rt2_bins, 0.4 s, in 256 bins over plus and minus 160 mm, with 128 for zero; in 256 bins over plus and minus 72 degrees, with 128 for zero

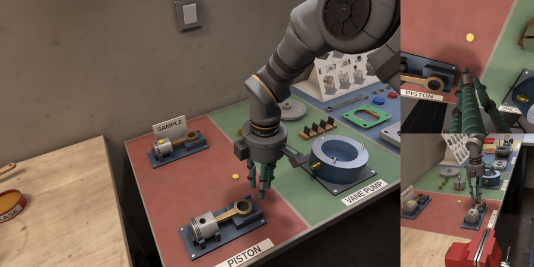R 471 -138 43, 0 0 -100, 86 -50 0, 30. Camera 115 137 578, 75 -26 -61, -40 -91 -11

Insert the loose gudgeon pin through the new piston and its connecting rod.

0 128 128 128 128 128 128 241
